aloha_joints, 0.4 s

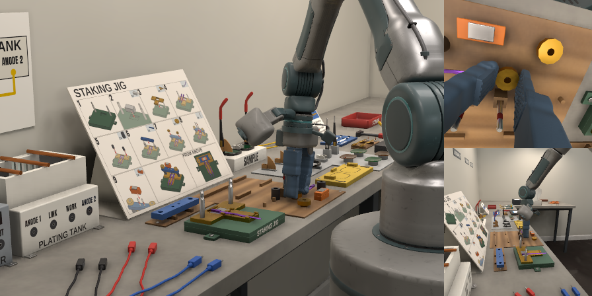R joints 19 40 103 9 41 -45, 539 -145 18, -5 13 -99, -33 94 14, 27. Torso joints 139. Base. Camera -689 866 454, 81 -55 -21, -56 -83 -1
[0.327, 0.706, 1.803, 0.161, 0.723, -0.789, 0.29, 0.139, 0.000, 0.000, 0.000]

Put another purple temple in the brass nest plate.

[0.330, 0.709, 1.798, 0.158, 0.723, -0.789, 0.00, 0.139, 0.000, 0.000, 0.000]
